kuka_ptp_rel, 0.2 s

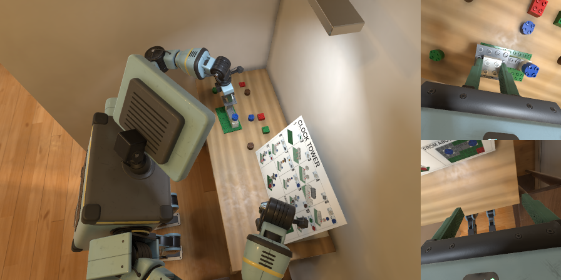R joints 135 43 -87 101 -76 101 -120, 498 -211 204, 0 0 -100, 0 -100 0, 110. L joints 112 77 -73 111 -96 91 -138, 480 432 119, 21 3 -98, 15 -99 0, 30. Torso joints 380. Base. Camera 315 -363 1116, 4 49 -87, 99 -13 -3

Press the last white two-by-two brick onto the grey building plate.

R: PTP_REL {A1 0.04, A2 0.13, A3 0.04, A4 0.18, A5 0.03, A6 0.00, A7 0.06}
L: PTP_REL {A1 -0.03, A2 0.29, A3 0.04, A4 0.45, A5 0.03, A6 -0.02, A7 0.17}
L: GRIP(0.2)
